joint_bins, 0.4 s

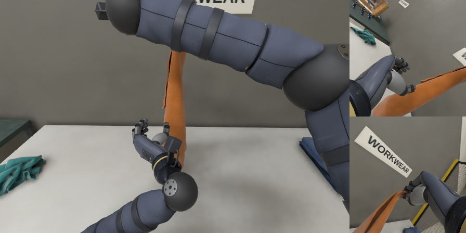R joints 116 1 -83 72 23 -105 76, 654 -19 1392, 67 -38 -64, 56 -31 77, 0, tips 18 38 124, 22 51 126, 7 47 125, -13 47 122, -28 49 109. L joints 38 5 -57 118 -57 -104 141, 547 60 1144, 99 -17 0, -17 -99 0, 47, tips 15 -16 124, 21 -78 125, 4 -78 125, -12 -79 122, -28 -80 109. Torso joints 706. Base. Head 0 33. Camera 139 0 1438, 84 0 -55, 0 -100 0

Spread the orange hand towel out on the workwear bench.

128 128 128 128 128 128 128 0 128 128 128 128 128 128 128 128 128 128 128 128 128 128 128 128 128 128 128 128 128 128 126 128 128 128 128 128 128 128 128 128 128 128 128 128 128 128 128 128 128 128 128 128
